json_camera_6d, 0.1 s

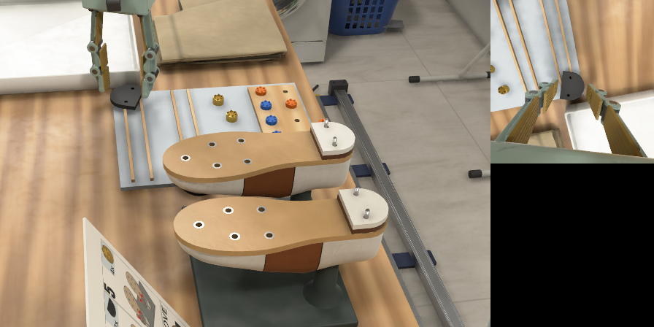R -229 -158 1513, -5 78 62, -99 -14 10, 70. Base. Camera 1737, 5 -78 -62
{"arm": {"position": [-0.229, -0.158, 1.513], "rotation": [-0.160, 0.607, -0.779, -0.986, -0.135, 0.097], "gripper": 0.070}, "base": [0.000, 0.000, 0.000]}

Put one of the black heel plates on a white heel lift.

{"arm": {"position": [-0.230, -0.150, 1.520], "rotation": [-0.160, 0.607, -0.778, -0.986, -0.137, 0.096], "gripper": 0.070}, "base": [0.000, 0.000, 0.000]}
